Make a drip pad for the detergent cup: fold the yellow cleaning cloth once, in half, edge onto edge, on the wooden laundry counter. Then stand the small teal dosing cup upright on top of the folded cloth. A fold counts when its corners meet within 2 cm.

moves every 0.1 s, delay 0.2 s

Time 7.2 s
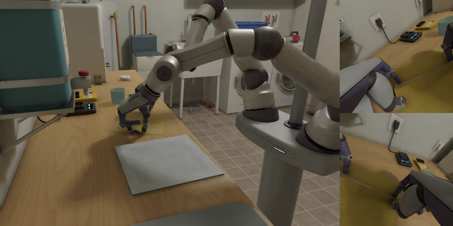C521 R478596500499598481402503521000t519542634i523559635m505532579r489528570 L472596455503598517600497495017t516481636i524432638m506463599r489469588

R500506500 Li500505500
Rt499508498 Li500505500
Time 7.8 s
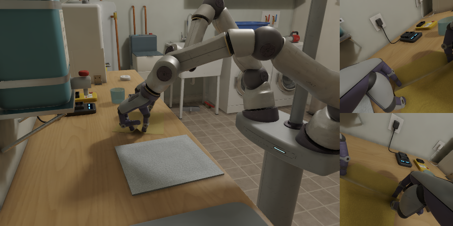C521 R478596500499598481402503521000t519542634i523559635m506532578r489528570 L472596455503598517600498495013t516481637i523441638m506463599r489469588

Li500505499
R500506500 L501507501
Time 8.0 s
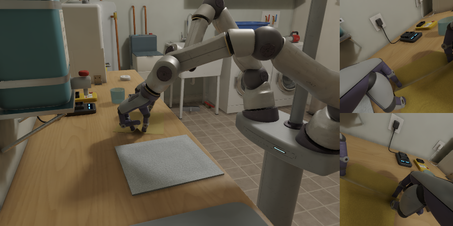C521 R478596500499598481402503521000t519543634i523559636m505532578r489528570 L472596455503598517600497495011t517481636i523444638m505463599r489469588

Rt499509497 Lt500496500i500499500
Lt500489499i499505498m500501498r500500498
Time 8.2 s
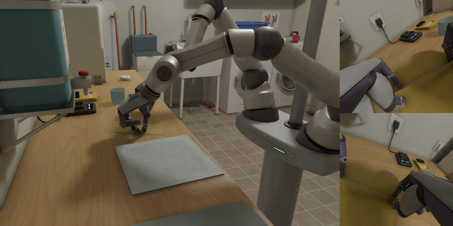C521 R478595500499598481402503521000t519543635i523559636m506532578r489528570 L472596455504598517600497495009t517480636i523446638m505463599r489469588

L500508500t501484498i499511495m500502495r500502495
R500505501 Lt501481497i499514494m500502495
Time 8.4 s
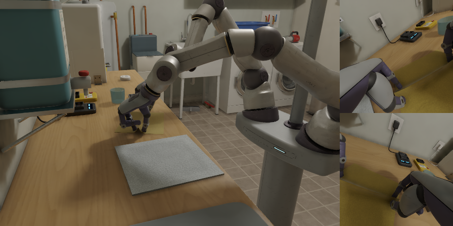C521 R478595500499598481402503521000t519542635i523559636m505532578r489528570 L473596455504598517600497495008t516480636i523447637m506463599r489469588

L499507500m500502495r500501495
R500506500 Lt500487498i499508496m500502495r500501495
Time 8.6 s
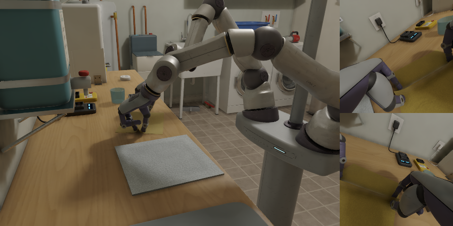C521 R478595500499598481402503521000t519543635i523559636m505532578r489528570 L473596455504598517600497495000t518472636i522454634m505465595r489470585

Lt500485497i499509495m500502495r500501495
L500507500t500484497m500502495r500501495
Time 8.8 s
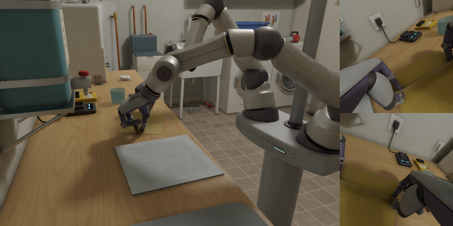C521 R478595500499598481402503521000t519542635i523559636m505532578r489528570 L473596455504598517600497495000t518472636i522455634m506466592r489471582

Lt500484497m500501495r500501495
Lm500501495r500501495
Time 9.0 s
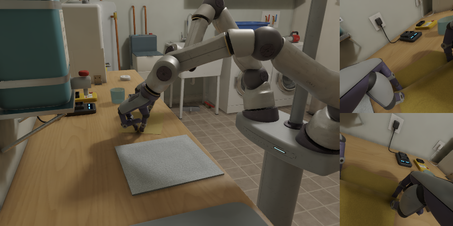C521 R478595500499598481402503521000t519543635i523559636m506532578r489528570 L473596455504598517600497495000t518470636i522454635m506467589r489472578

Lm500501495r500500495
Lm500501495
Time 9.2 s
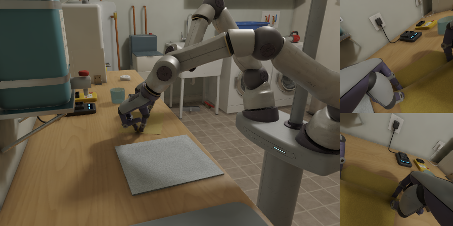C521 R478595500499598481402503521000t519543635i523559636m505532578r489528570 L473596455504598517600497495000t518470636i522453635m506468587r489472576

R502496500 L501497500m500500496r500499497
R505481500 L505482499m500499497
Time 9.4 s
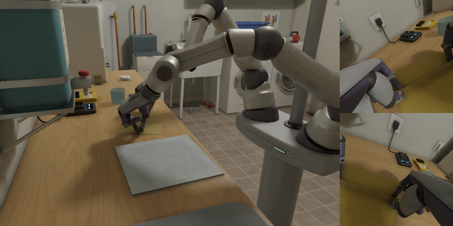C521 R478595500499598481402503521000t519543635i523559636m505532578r489528570 L473596455504598517600497495000t518469636i522453635m506469583r489473572

R510468500i499491496 L509468498
R514464499 L513464497
